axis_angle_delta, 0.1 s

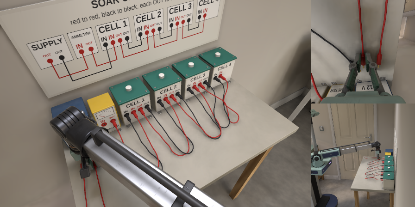R 835 381 17, 0 0 -100, 11 99 0, 11. Base. Camera 441 306 629, 64 -29 -72, -47 -88 -6

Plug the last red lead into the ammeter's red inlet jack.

position: 0.1 -0.2 1.4; rotation: 0.00 0.00 1.00 0.5; gripper: 0.0
base: 0.0 0.0 0.0
